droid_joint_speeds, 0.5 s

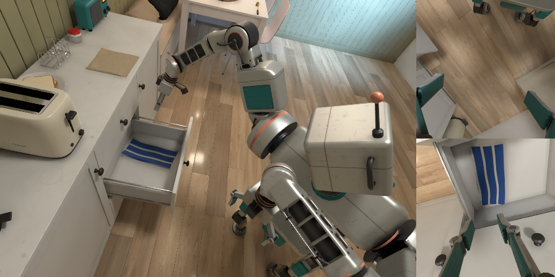R joints 40 147 -69 103 -2 33 141, 388 -801 728, 19 -20 -96, 74 67 1, 46. L joints 165 0 -86 99 -98 109 -115, 488 -79 835, 0 0 -100, 0 100 0, 144. Torso joints 19. Camera 878 -5 1572, -51 -43 -75, -77 61 17

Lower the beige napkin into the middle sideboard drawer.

[0.50, -0.07, 0.15, -0.38, -0.78, 0.18, 0.44, 0.68, 0.00, 0.00, 0.00, 0.00, 0.00, 0.00, 0.00, 0.00, 0.000]
